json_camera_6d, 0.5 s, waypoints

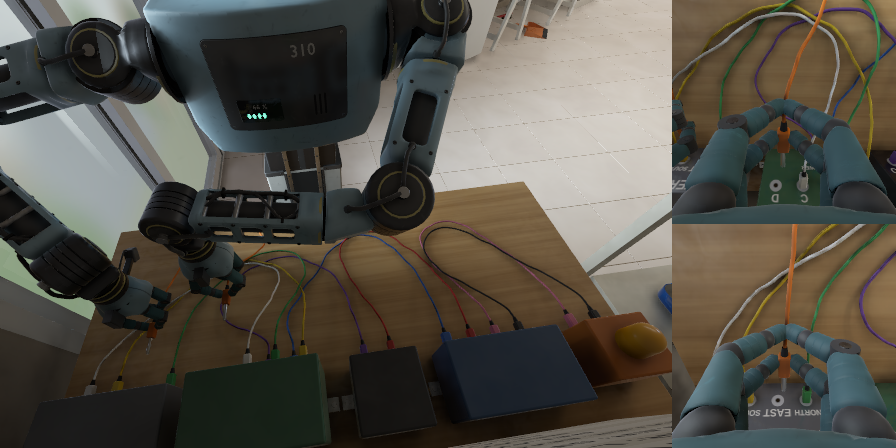R -369 186 617, 4 59 81, 99 -13 5, 0, tips 18 -3 128, 19 7 129, -19 12 131, -19 -11 131. L -214 116 595, 4 58 81, 99 -13 5, 0, tips 18 5 131, 19 -5 132, -19 -12 131, -19 11 131. Base. Camera 674, -4 -59 -81
{"right": {"position": [-0.369, 0.186, 0.617], "rotation": [-0.132, -0.800, 0.585, 0.991, -0.128, 0.047], "gripper": 0.000, "thumb": [0.018, -0.003, 0.128], "index": [0.019, 0.007, 0.129], "middle": [-0.019, 0.012, 0.131], "ring": [-0.019, -0.011, 0.131]}, "left": {"position": [-0.214, 0.116, 0.595], "rotation": [-0.136, -0.801, 0.583, 0.990, -0.131, 0.051], "gripper": 0.000, "thumb": [0.018, 0.005, 0.131], "index": [0.019, -0.005, 0.132], "middle": [-0.019, -0.012, 0.131], "ring": [-0.019, 0.011, 0.131]}, "base": [0.000, 0.000, 0.000]}

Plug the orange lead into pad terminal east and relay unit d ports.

{"right": {"position": [-0.367, 0.182, 0.617], "rotation": [-0.132, -0.799, 0.587, 0.991, -0.128, 0.048], "gripper": 0.000, "thumb": [0.018, 0.018, 0.114], "index": [0.019, -0.025, 0.105], "middle": [-0.019, -0.028, 0.102], "ring": [-0.019, 0.028, 0.103]}, "left": {"position": [-0.213, 0.112, 0.596], "rotation": [-0.136, -0.799, 0.586, 0.990, -0.130, 0.053], "gripper": 0.000, "thumb": [0.019, -0.022, 0.112], "index": [0.019, 0.036, 0.098], "middle": [-0.019, 0.026, 0.104], "ring": [-0.019, -0.026, 0.103]}, "base": [0.023, -0.014, 0.000]}
